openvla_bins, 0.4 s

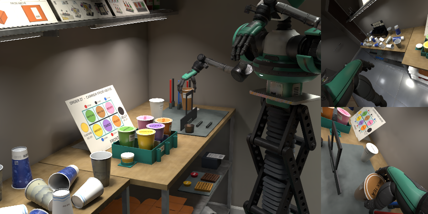R 174 -103 2619, 0 97 26, -96 7 -25, 76, tips 16 3 125, 22 95 125, 3 95 126, -13 91 122, -27 93 108. L 322 -195 1566, 1 97 26, 84 -15 52, 96, tips 15 12 123, 21 -106 124, 4 -106 125, -13 -107 122, -28 -104 102. Base. Camera 754, -1 -97 -26

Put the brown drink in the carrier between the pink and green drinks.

111 109 58 131 127 132 164 128 128 128 128 128 128 128 128 128 128 128 128 128 128 128 128 128 128 128 128 128 255 128 128 128 128 128 128 128 128 128 128 128 128 128 128 128 128 128 128
